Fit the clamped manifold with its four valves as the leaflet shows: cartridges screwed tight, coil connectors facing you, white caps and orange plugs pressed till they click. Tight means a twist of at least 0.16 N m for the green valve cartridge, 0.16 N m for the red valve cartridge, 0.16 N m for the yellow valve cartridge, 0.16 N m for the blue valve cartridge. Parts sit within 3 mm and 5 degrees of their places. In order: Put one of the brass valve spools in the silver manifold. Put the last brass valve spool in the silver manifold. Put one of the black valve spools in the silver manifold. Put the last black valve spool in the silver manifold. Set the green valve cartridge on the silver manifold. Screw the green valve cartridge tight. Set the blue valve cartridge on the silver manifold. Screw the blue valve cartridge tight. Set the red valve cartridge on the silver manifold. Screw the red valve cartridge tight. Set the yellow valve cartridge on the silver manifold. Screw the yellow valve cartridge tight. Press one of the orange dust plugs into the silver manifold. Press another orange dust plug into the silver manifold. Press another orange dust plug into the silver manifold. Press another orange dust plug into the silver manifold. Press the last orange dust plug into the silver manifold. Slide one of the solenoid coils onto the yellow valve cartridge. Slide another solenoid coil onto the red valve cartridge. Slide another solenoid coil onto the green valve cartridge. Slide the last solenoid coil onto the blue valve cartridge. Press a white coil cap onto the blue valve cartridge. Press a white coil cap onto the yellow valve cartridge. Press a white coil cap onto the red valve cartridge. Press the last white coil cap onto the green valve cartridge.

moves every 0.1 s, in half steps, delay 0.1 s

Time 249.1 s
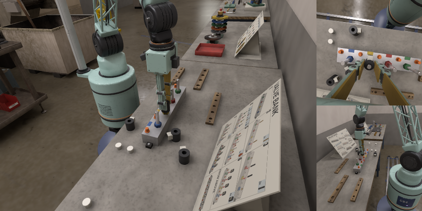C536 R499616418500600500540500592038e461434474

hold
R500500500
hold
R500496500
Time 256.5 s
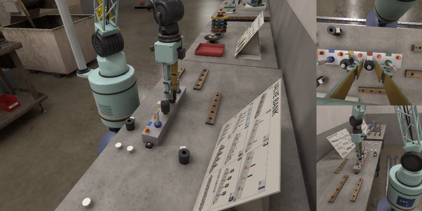C536 R507616439500600500546500589058e464432485

R500488500
R500466500
R491442495500492500500
R478426485500476500500
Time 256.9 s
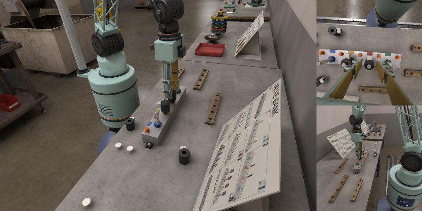C536 R508613439500600500546500589058e462430487

R456432472500458500500
R436460463499446502500
R426486454499440502500
R424498453501436504500
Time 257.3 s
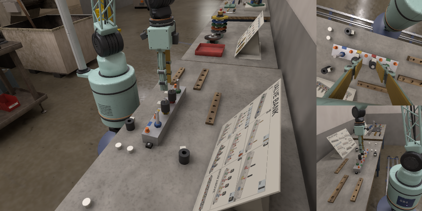C536 R499601434501600500522500598058e450426494

R424500455499434504500
R428508455499434504500
R426510456497436503500
R428516455496436505500
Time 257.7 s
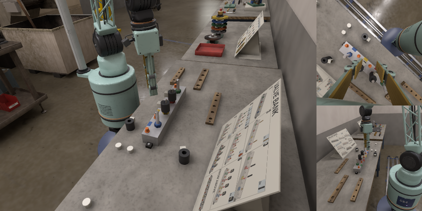C536 R484600425502600501475500597058e444426491

R429522459496434505500
R431530458496434505500
R433544460496434505500
R438554464496434505500
